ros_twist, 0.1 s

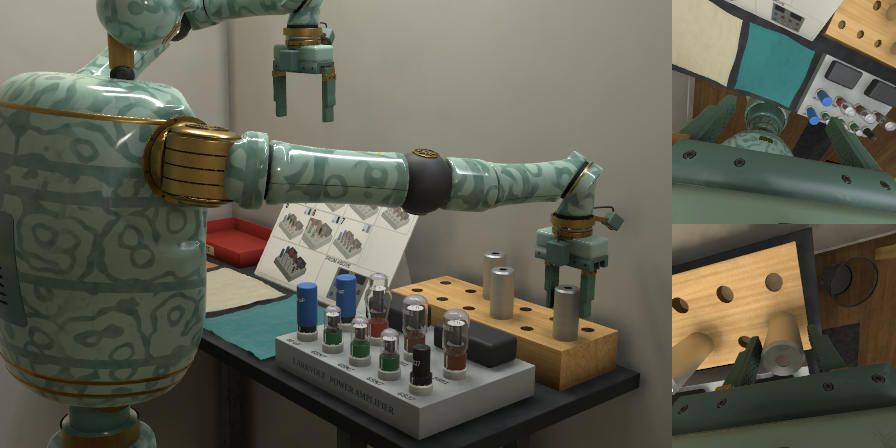R 638 -426 127, 1 0 -100, 0 -100 0, 56. L 443 34 414, 0 0 -100, 14 -99 0, 110. Base. Camera -570 -1339 624, 60 76 -24, 78 -62 0

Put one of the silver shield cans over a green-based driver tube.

right_twist: {linear: {x: -0.008, y: 0.000, z: 0.001}, angular: {x: 0.00, y: 0.00, z: 0.00}}
right_gripper: {position: 0.048}
left_twist: {linear: {x: 0.000, y: 0.000, z: 0.000}, angular: {x: 0.00, y: 0.00, z: 0.00}}
left_gripper: {position: 0.110}
cmd_vel: {linear: {x: 0.000, y: 0.000}, angular: {z: 0.00}}
